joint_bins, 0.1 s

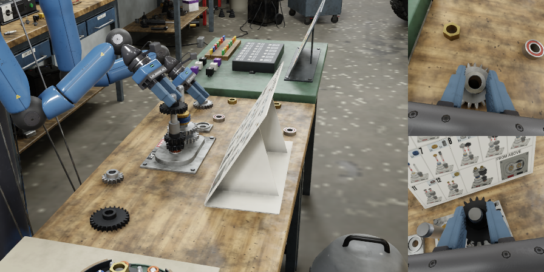R joints -42 12 116 -34 -92 -144, 532 21 195, 73 -9 -68, -12 -99 0, 33. L joints 43 -2 103 33 -67 132, 495 449 34, 73 0 -68, -1 -100 0, 33. Torso joints 683. Base. Camera 1012 -1299 734, -26 87 -43, 96 28 -2

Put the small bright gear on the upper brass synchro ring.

128 126 125 128 133 131 0 128 128 128 128 128 128 0 128 128 128 128
